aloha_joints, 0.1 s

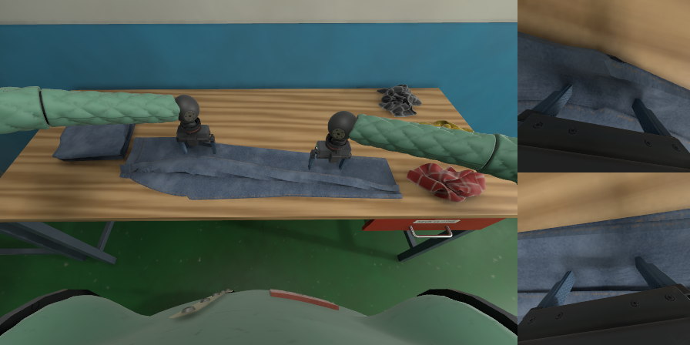R joints 61 56 -85 115 66 -80 61, 642 -259 819, 0 0 -100, 0 -100 0, 109. L joints 81 48 -108 105 77 -68 60, 721 240 820, 0 0 -100, 0 -100 0, 109. Torso joints 747. Base. Head 0 54. Camera 136 -1 1496, 58 0 -82, 0 -100 0
[1.417, 0.840, -1.881, 1.832, 1.341, -1.187, 1.055, 0.99, 1.063, 0.973, -1.484, 2.009, 1.159, -1.389, 1.062, 0.99, 0.747, 0.000, 0.000, 0.000, -0.001, 0.949]

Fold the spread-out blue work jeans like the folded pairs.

[1.416, 0.845, -1.881, 1.843, 1.336, -1.189, 1.064, 0.99, 1.059, 0.978, -1.485, 2.020, 1.156, -1.389, 1.067, 0.99, 0.747, 0.000, 0.000, 0.000, 0.001, 0.948]
